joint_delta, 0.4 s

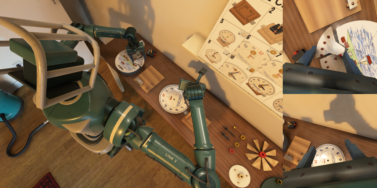R joints 107 98 -102 133 -104 58 24, 413 -346 205, 61 17 -77, 27 -96 0, 83. L joints 78 23 -88 87 -95 77 -78, 481 36 57, -2 -18 -98, -63 77 -12, 74. Torso joints 374. Base. Camera 15 -349 906, 28 25 -93, 54 -84 -6

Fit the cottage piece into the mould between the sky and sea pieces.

L500500500500500500500515 B500500500
